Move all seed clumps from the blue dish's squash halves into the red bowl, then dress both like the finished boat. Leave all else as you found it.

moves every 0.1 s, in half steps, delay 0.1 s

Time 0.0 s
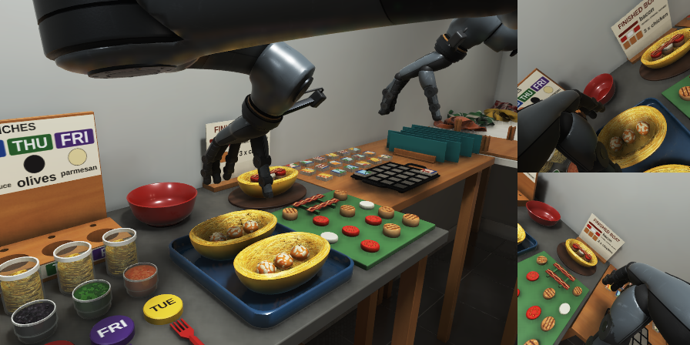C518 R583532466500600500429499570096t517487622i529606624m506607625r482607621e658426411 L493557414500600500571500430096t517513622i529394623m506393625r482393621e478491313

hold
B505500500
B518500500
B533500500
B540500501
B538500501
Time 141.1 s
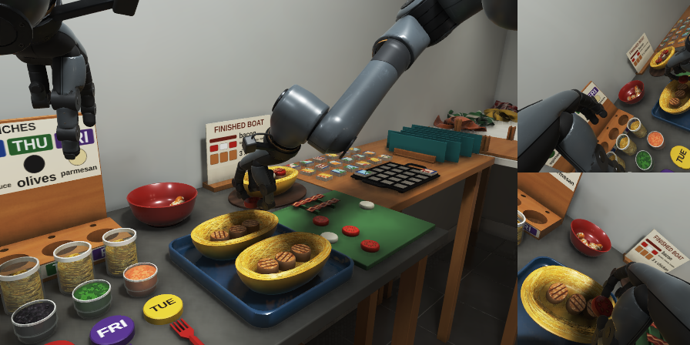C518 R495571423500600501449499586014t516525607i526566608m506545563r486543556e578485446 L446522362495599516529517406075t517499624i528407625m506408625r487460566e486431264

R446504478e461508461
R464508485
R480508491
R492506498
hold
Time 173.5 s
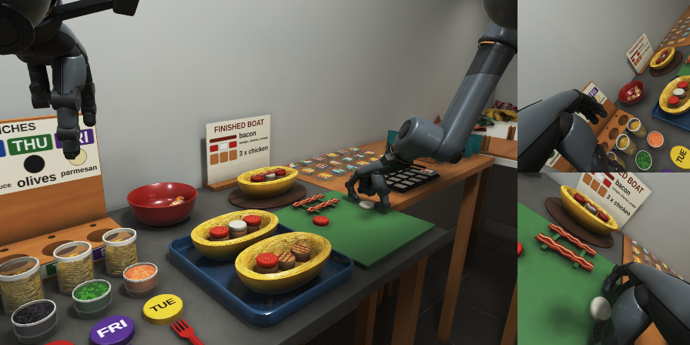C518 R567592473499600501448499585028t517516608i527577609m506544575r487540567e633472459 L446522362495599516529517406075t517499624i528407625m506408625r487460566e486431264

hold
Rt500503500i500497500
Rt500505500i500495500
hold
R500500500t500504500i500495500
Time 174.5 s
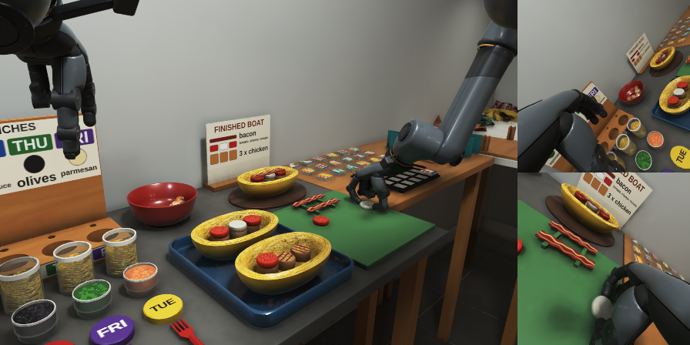C518 R567593474499600501448499585020t517520608i526569609m506544575r487540567e633473459 L446522362495599516529517406075t517499624i528407625m506408625r487460566e486431264

Rt501505499i500496499m500500497
Ri500495499m500500497r500500497
Rt501505499m500500497r500500497
Rm500500497r500500497
R500498500t500504499m500500497r500500497
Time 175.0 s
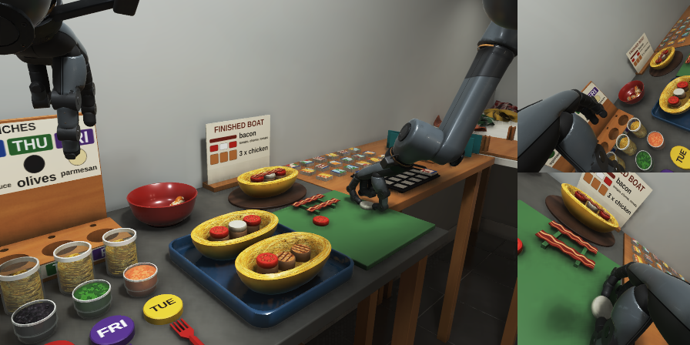C518 R567593474499600501448499585018t517522607i526568609m506544570r487540562e633473459 L446522362495599516529517406075t517499624i528407625m506408625r487460566e486431264

R500486500m500500497r500500497
R500468500
R500442500i500495498m500500497r500501498e513454509
R498424497e517440508
R483420480
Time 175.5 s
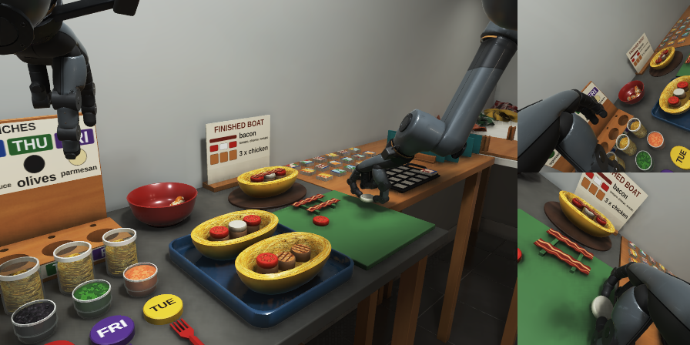C518 R567588473499600501448499585017t517523608i526569609m506544566r487540559e635467460 L446522362495599516529517406075t517499624i528407625m506408625r487460566e486431264

R468432457t501503499m500501498r500501499
R452458436
R442484423e457520511
R436496418e441532512
R436500418
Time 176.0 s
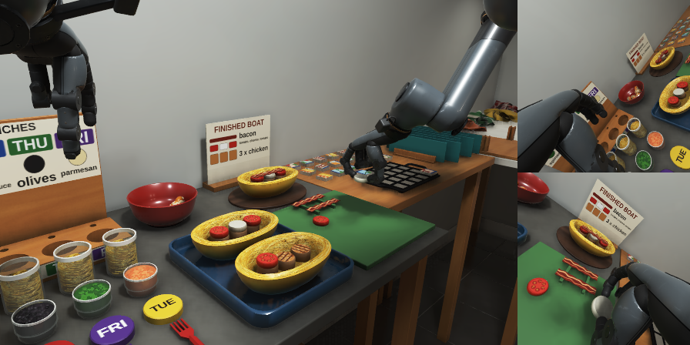C518 R559571462499600501448499585017t517523608i526568609m506545563r487542557e633462462 L446522362495599516529517406075t517499624i528407625m506408625r487460566e487431264

R437500417
R438500418e431548496
R438500418e426546492
R437500417e425548486
R437500417e425548479
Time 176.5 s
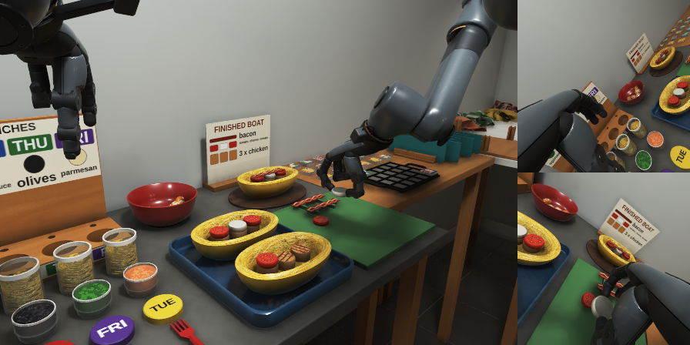C518 R540571437499600501448499585017t517523608i526568609m506545563r487542557e615474461 L446522362495599516529517406075t517499624i528407625m506408625r487460566e486431264

R436500418e425548472
R438500418e425546465
R438500418e426542459
R439500420e429538455
R445500426e434534452
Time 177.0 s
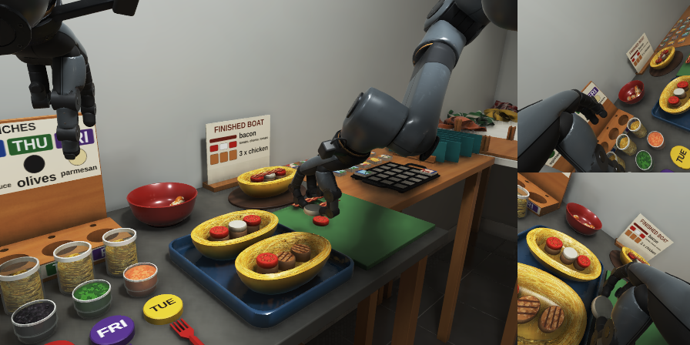C518 R525571416499600501448499585017t517523608i526568609m506545563r487542557e594487453 L446522362495599516529517406075t517499624i528407625m506408625r487460566e486431264

R452502436e446528456
R462504451e458522460
R477508467
R485508481
R493506493
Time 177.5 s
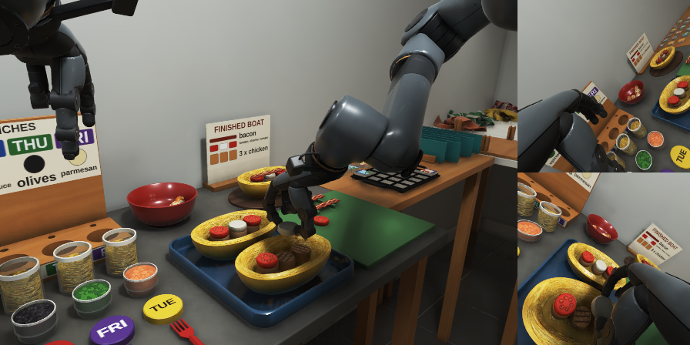C518 R512572398500600501448499585017t517523608i526568609m506545563r487542557e581494442 L446522362495599516529517406075t517499624i528407625m506408625r487460566e487431264

hold
hold
hold
R503514501
R503528501502500499500
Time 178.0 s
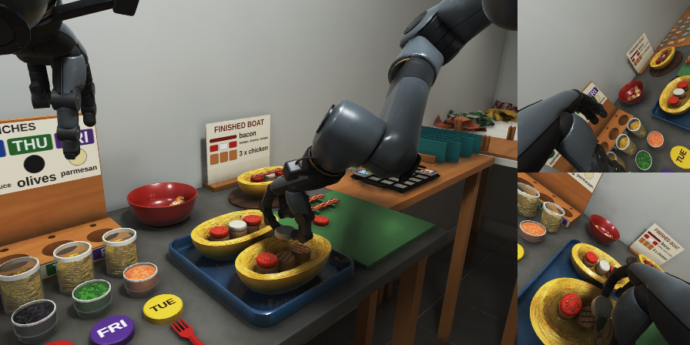C518 R511573397499600501448499585017t517523608i526568609m506545563r487542557e580495440 L446522362495599516529517406075t517499624i528407625m506408625r487460566e487431264

R503536501
R503536501
R503528501e496506490
R500518500i500496499r500501500
R500510500t500501500i500499500r500501500
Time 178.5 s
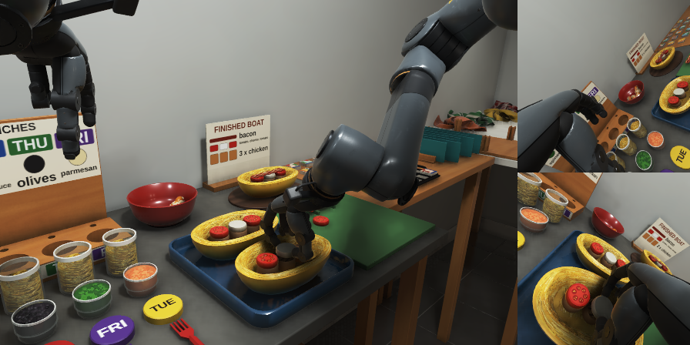C518 R511582397500600501448499585017t517523608i526568609m506545563r487542557e580498437 L446522362495599516529517406075t517499624i528407625m506408625r487460566e486431264

Rt500499500i500501500r500499500
Rt500498500i500501500r500499500
Rt500498500i500502500
Rt500497500i500502500
Rt500495500i500505500m500500502r500500502
Rm500500506r500499505
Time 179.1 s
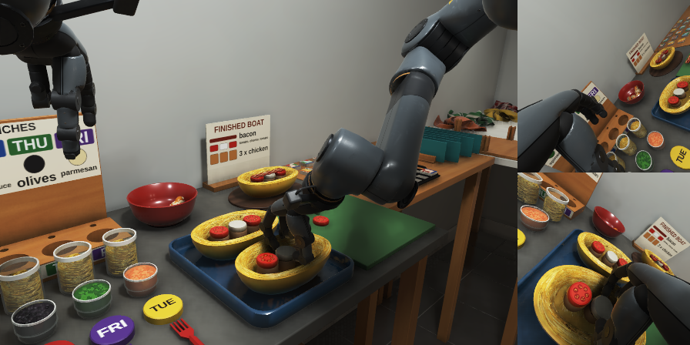C518 R511583397500600501448499585021t517520608i526571609m506545563r487542557e580498437 L446522362495599516529517406075t517499624i528407625m506408625r487460566e486431264

Rt500498500m500500507r500499505
Rm500500506r500499506
Rt501500500m500500505r500499505
Rm500499505
Rr500500502
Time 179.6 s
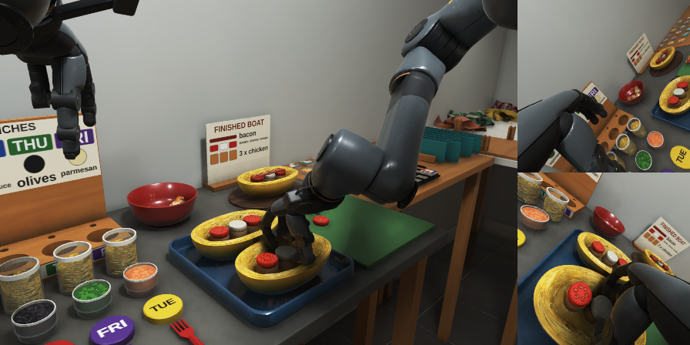C518 R511583397500600501448499585027t517517608i527575609m506545571r487540564e580498437 L446522362495599516529517406075t517499624i528407625m506408625r487460566e486431264

hold
hold
R500486500
R502470503t500499500i500502500
R507456519
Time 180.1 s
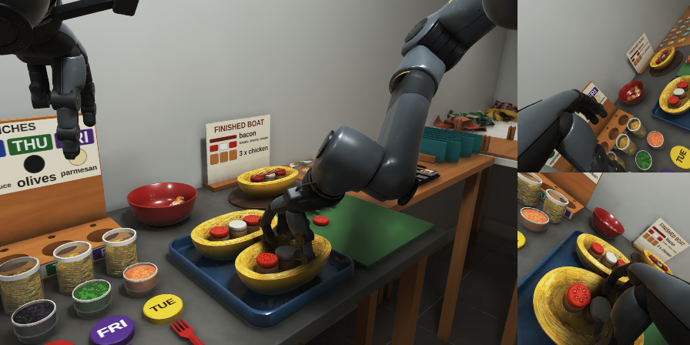C518 R511581397500600501448499585027t518517608i527575609m506544575r487540566e580498437 L446522362495599516529517406075t517499624i528407625m506408625r487460566e486431264

R515448535e520466542
R527460561500498500500e535458556
R537478581500494500500e554456558
R543492589500494500500e563456555
R542498592500494500500e563454547
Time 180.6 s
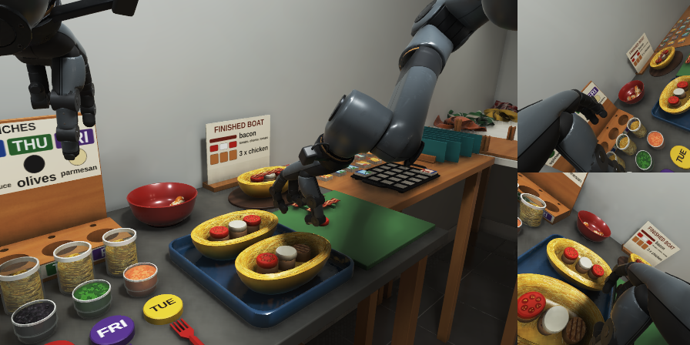C518 R518571413499600501445499584028t517516608i527577609m506544575r487540566e588489449 L446522362495599516529517406075t517499624i528407625m506408625r487460566e486431264

R542500592499492498500e565454542
R544500591500492500500e566452536
R543500589500494500500e563452528
R540504588500494500500e558458520
R538516582500494500500
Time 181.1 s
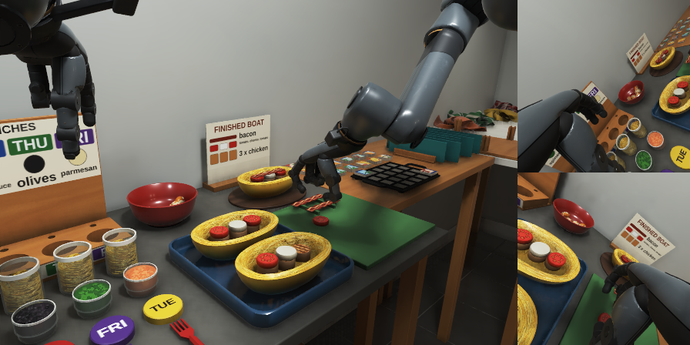C518 R528571435500600501441499580028t517516608i527577609m506544575r487540566e606476460 L446522362495599516529517406075t517499624i528407625m506408625r487460566e487431264

R534530571500496500500
R521542544500498500500
R509548518
R502540503e488520493
R500526500
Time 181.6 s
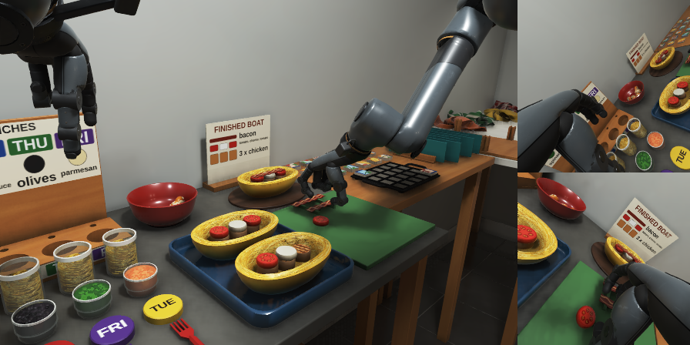C518 R535581451500600501438499578028t517516608i527577609m506544575r487540566e614475461 L446522362495599516529517406075t517499624i528407625m506408625r487460566e486431264

R499512498
hold
hold
hold
R499514503
